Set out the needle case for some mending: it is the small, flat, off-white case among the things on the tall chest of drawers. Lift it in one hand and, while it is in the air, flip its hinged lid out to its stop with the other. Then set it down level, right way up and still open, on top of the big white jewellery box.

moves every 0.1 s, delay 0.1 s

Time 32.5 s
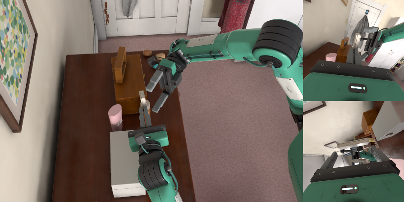C553 R504705404450508414514599501110e583640402 L498709399484502599598487516003e550755277

R501499498499500501500
hold
hold
hold
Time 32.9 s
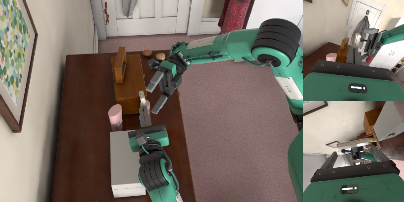C553 R504705404450507414514599500110e583640402 L498709399484502599598487516003e550755277

hold
L501499500
hold
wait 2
R498500493e494505494
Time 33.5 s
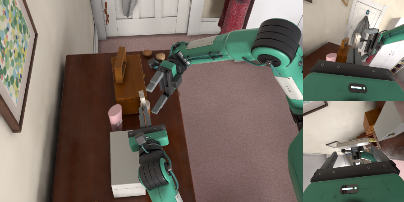C553 R504705404450507414514599500110e583640402 L498709399484502599598486516003e550755278

R494501487e490508486
R492502484500500501500e489510483 L502499498
R492502485e490510484
R496501491
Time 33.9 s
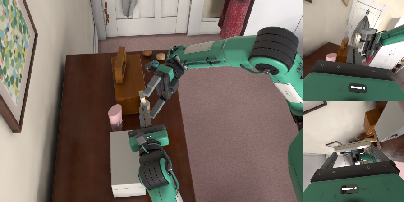C553 R500707398450507414513599500110e580643396 L498709399484502599598486516003e550755278

hold
hold
R502499500
hold
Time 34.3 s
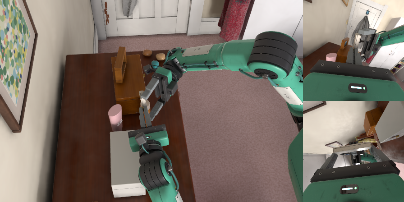C553 R500706398450507414513599500110e580643395 L498709399484502599598487516003e550755278

R501499498500500500460
R501499499500500500460
R502499499500500500460 L502498499500499500500
R502499500500500500490
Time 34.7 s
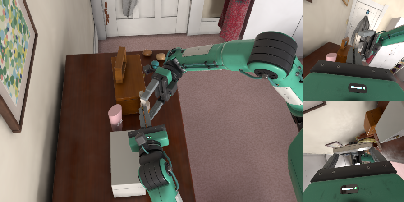C553 R500706398450507414513599500099e580643395 L498709399483502599598487517003e550755277

R502499499500500500490
R502500499501500500490
R501500499
hold
